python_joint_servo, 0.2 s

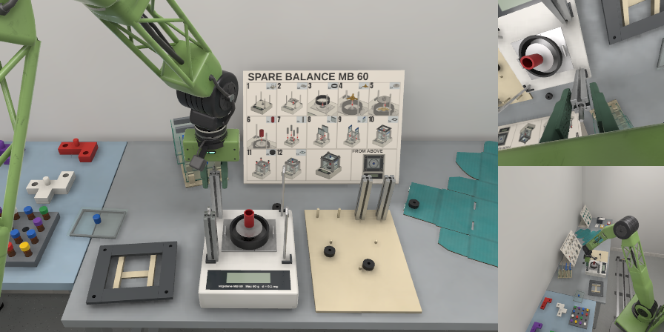R joints -2 25 119 0 36 -31, 702 24 154, 0 0 -100, -54 84 0, 31. Torso joints 577. Base. Camera 141 -451 814, 64 44 -64, 56 -83 -1
arm.servo_j([-0.036, 0.439, 2.078, 0.005, 0.623, -0.542])
arm.gripper.move(0.031)
torso.move(0.577)
base.move(0.000, 0.000, 0.000)

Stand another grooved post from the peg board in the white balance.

arm.servo_j([-0.036, 0.422, 2.067, 0.005, 0.650, -0.542])
